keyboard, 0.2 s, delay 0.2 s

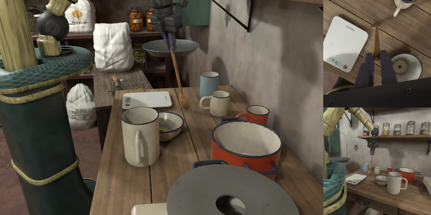R 31 222 967, 18 97 18, 72 -1 -69, 12. Camera 508, -1 44 90, 100 2 0

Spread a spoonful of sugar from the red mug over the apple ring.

> d2 f8 w3 i3 l3 x1
